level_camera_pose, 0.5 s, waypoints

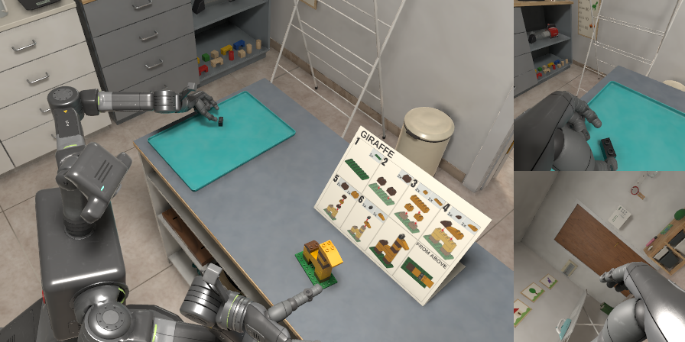R 119 749 336, 97 -6 25, 24 -11 -96, 96, tips 15 -12 123, 21 106 124, 4 106 125, -13 107 122, -28 104 102. L -146 1117 1272, 68 73 -3, -4 0 -100, 29, tips 15 -17 124, 15 -77 125, 6 -44 74, -10 -40 66, -22 -39 59. Base. Camera 1174, 0 75 66, 100 0 0
R530687334597494525524489404096t500500500i500500500m500500500r500500500l500500500 L463779568568573497496500400029t500500500i500500500m500500500r500500500l500500500 B500500500

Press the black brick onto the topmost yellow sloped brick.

R530687334597494525524490404096 L467787568569573498497500400029m499500500l500500499
